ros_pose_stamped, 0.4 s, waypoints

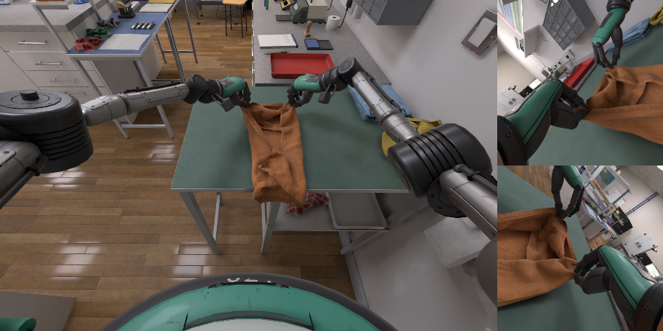R 699 -172 964, 24 8 -97, 58 79 21, 0, tips 16 44 122, 21 58 125, 5 60 124, -12 54 122, -28 56 109. L 691 15 974, 32 -29 -90, -66 61 -43, 0, tips 15 -43 122, 21 -54 125, 4 -53 123, -13 -50 122, -28 -52 109. Base. Head 0 52. Camera 86 0 1416, 60 0 -80, 0 -100 0
right_pose: {position: {x: 0.6986, y: -0.1722, z: 0.9639}, orientation: {x: 0.319, y: 0.940, z: 0.076, w: 0.100}}
right_gripper: {position: 0.0000}
right_thumb: {thumb_x: 0.0161, thumb_y: 0.0443, thumb_z: 0.1217}
right_index: {index_x: 0.0214, index_y: 0.0578, index_z: 0.1249}
right_middle: {middle_x: 0.0045, middle_y: 0.0597, middle_z: 0.1245}
right_ring: {ring_x: -0.0124, ring_y: 0.0542, ring_z: 0.1217}
right_little: {little_x: -0.0276, little_y: 0.0558, little_z: 0.1094}
left_pose: {position: {x: 0.6908, y: 0.0150, z: 0.9743}, orientation: {x: -0.391, y: 0.893, z: -0.203, w: 0.088}}
left_gripper: {position: 0.0000}
left_thumb: {thumb_x: 0.0152, thumb_y: -0.0431, thumb_z: 0.1219}
left_index: {index_x: 0.0212, index_y: -0.0545, index_z: 0.1248}
left_middle: {middle_x: 0.0042, middle_y: -0.0530, middle_z: 0.1235}
left_ring: {ring_x: -0.0128, ring_y: -0.0503, ring_z: 0.1219}
left_little: {little_x: -0.0277, little_y: -0.0521, little_z: 0.1094}
base: {forward: 0.0000, left: 0.0000, turn_left: 0.000}
head: {pan: 0.000, tilt: 0.908}

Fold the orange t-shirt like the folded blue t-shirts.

right_pose: {position: {x: 0.6924, y: -0.1669, z: 0.9638}, orientation: {x: 0.319, y: 0.940, z: 0.076, w: 0.100}}
right_thumb: {thumb_x: 0.0175, thumb_y: 0.0577, thumb_z: 0.1156}
right_index: {index_x: 0.0203, index_y: 0.0475, index_z: 0.1212}
right_middle: {middle_x: 0.0047, middle_y: 0.0554, middle_z: 0.1223}
right_ring: {ring_x: -0.0125, ring_y: 0.0549, ring_z: 0.1211}
left_pose: {position: {x: 0.6833, y: 0.0196, z: 0.9743}, orientation: {x: -0.391, y: 0.893, z: -0.203, w: 0.088}}
left_thumb: {thumb_x: 0.0191, thumb_y: -0.0659, thumb_z: 0.1100}
left_index: {index_x: 0.0198, index_y: -0.0384, index_z: 0.1177}
left_middle: {middle_x: 0.0048, middle_y: -0.0488, middle_z: 0.1213}
left_ring: {ring_x: -0.0128, ring_y: -0.0502, ring_z: 0.1219}
left_little: {little_x: -0.0280, little_y: -0.0518, little_z: 0.1094}
base: {forward: 0.0051, left: -0.0035, turn_left: 0.000}
